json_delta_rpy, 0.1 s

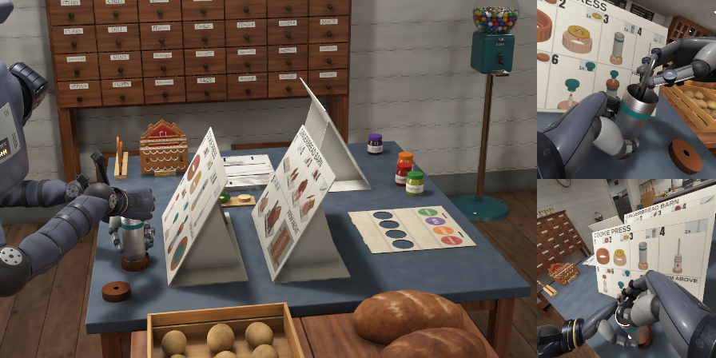R 376 106 987, -41 72 -56, 87 50 0, 7, tips 15 36 124, 24 58 125, 6 57 125, -10 43 56, -22 42 51. L 371 108 879, 41 -71 -57, -90 -43 -11, 47, tips 15 -15 124, 21 -77 125, 4 -77 125, -13 -74 121, -27 -88 110. Camera 958 -1598 1731, -13 92 -36, 99 14 -1

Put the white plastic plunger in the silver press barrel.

{"right": {"grip": 0.09, "thumb": {"thumb_x": 0.0, "thumb_y": -2.1, "thumb_z": 1.0}, "index": {"index_x": 0.1, "index_y": 3.1, "index_z": 0.0}, "middle": {"middle_x": -1.0, "middle_y": 2.1, "middle_z": 0.0}}, "left": {"grip": 0.34}}
